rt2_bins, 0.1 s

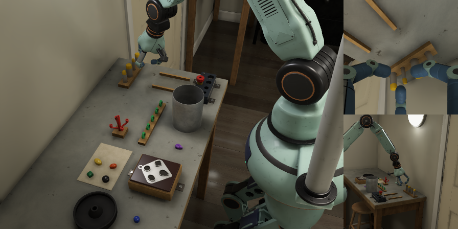R 497 -198 92, 31 -13 -94, 90 35 25, 35, tips 0 -25 133, 22 13 133, -22 13 133. Base. Camera 91 719 783, 22 -68 -69, -95 -32 1

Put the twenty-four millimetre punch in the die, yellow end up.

0 135 128 128 120 129 151 194 128 128 128 128 128 128 128 128 128 128 128 128
